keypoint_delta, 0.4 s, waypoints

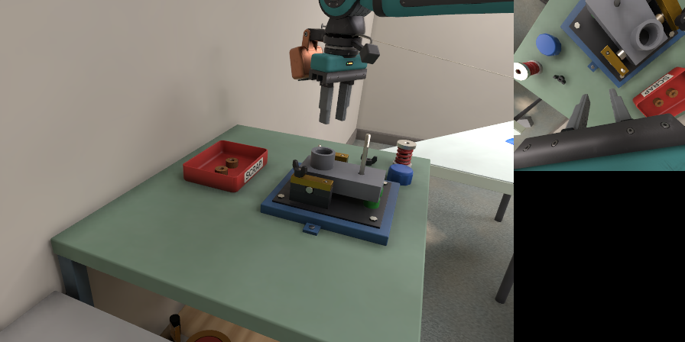R 162 217 728, 0 100 -1, -81 -1 -58, 36. Camera 1190, 2 43 90, 100 -4 0

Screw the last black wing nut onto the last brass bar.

R506565545466500523536501478
